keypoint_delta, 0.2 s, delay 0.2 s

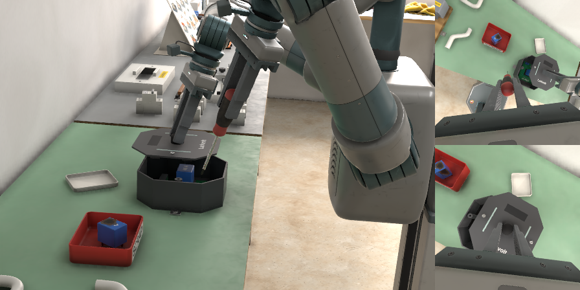R -71 543 1544, -30 95 -8, -26 0 97, 31. L 40 388 1283, -29 94 18, -41 -29 86, 28. Base. Camera 1512, 2 34 94, 100 -5 0

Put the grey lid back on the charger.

R518517446492501528508501469 L500500499512508476489492525 B500500500
